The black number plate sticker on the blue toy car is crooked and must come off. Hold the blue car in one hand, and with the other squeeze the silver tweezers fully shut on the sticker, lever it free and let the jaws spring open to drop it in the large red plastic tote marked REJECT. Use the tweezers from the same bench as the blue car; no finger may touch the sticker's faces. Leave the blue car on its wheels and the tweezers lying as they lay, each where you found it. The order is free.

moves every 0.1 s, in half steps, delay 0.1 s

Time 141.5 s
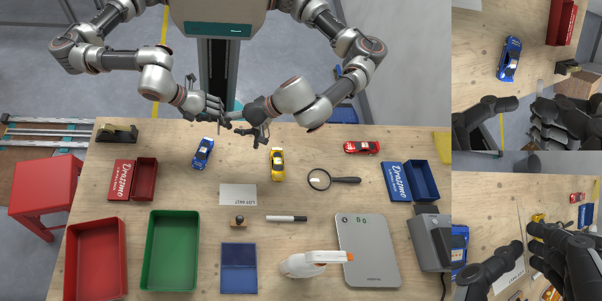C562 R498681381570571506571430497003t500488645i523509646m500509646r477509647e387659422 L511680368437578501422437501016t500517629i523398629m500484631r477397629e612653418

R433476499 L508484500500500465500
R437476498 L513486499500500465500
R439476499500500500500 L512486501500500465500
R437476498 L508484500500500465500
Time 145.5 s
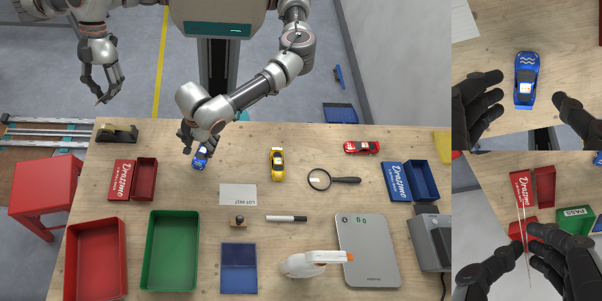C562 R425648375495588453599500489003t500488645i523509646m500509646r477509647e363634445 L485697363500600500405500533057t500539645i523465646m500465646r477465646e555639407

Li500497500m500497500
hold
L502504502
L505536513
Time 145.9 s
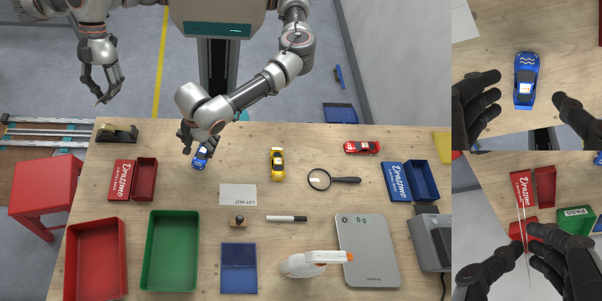C562 R425648375495588454599500489003t500488645i523509646m500509646r477509647e363634445 L485697363500600500405500533060t500540645i523462646m500462646r477462646e555639407

L507570522500502500500e524524495
L508580520
L505574515
L502560509
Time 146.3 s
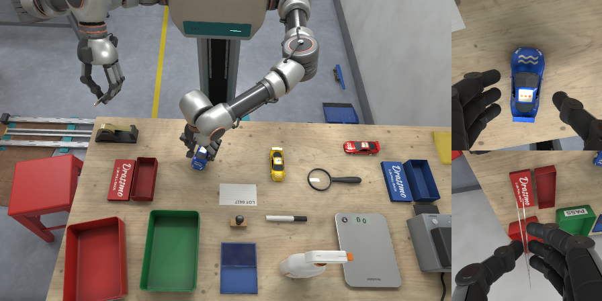C562 R425648374495588454599500489003t500488645i523509646m500509646r477509647e363634445 L486711367500600500406500534061t500540645i523462646m500462646r477462646e559644406

L502546502
L500534500
L500526500
L500514500
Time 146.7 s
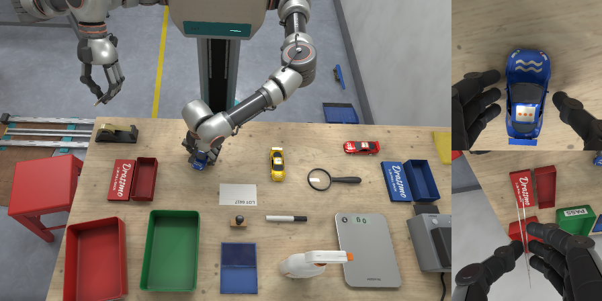C562 R425648374495588454599500489003t500488645i523509646m500509646r477509647e363634445 L486721367500600500406500534061t500540645i523462646m500462646r477462646e559650405

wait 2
Lt500497500i500503500m500503500r500503500
Lt500495500i500505500m500505500r500505500
hold
Lt500495500i500505500m500505500r500505500
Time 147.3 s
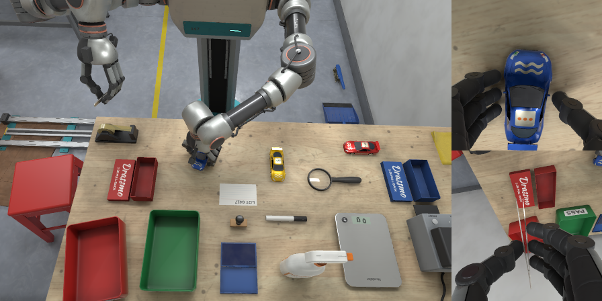C562 R425648375495588454599500489003t500488645i523509646m500509646r477509647e363634445 L486722367500600500406500533057t500538645i523463646m500464646r477463646e559651405

Lt500495500i500505500m500505500r500505500
Lt500495500i500505500m500505500r500505500
Lt500495500m500505500r500505500
Lt500499500i500500501m500500501r500500501
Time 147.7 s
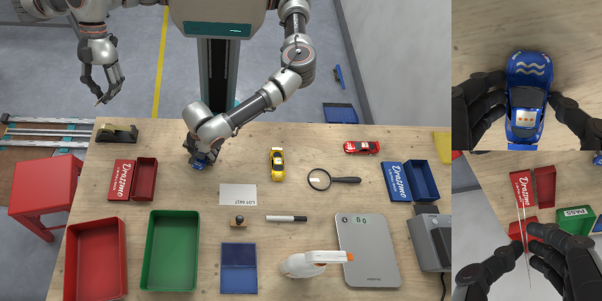C562 R425648375495588454599500489003t500488645i523509646m500509646r477509647e363634445 L487722367500600500406500533048t500534645i523468646m500469646r477469646e559651405

Lt500492498i500503499m500503499r500503499
Lt500484496i500507498m500507498r500507498
Lt500480494i500510497m500510497r500510497
Li500510498r500510498
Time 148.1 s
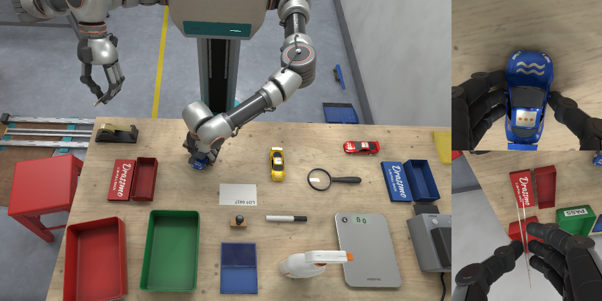C562 R425648375495588454599500489003t500488645i523509646m500509646r477509647e363634445 L487722367500600500406500534045t500532645i523469646m500469646r477469646e559651405

Lt500480494i500510498m500510498r500511498
hold
Lt500481495
hold
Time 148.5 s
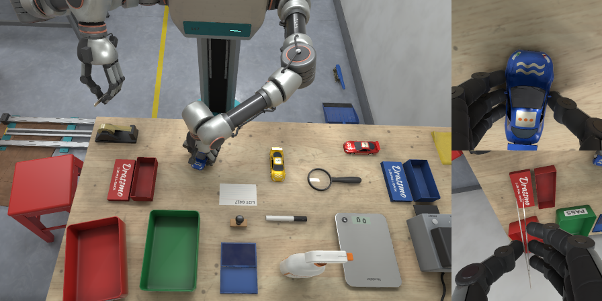C562 R425648375495588454599500489003t500488645i523509646m500509646r477509647e363634445 L486722367500600500406500533044t500532644i523470646m500470646r477470646e559651405

L500492500
L500454500
L502416500500498502500
L503412503501488506500
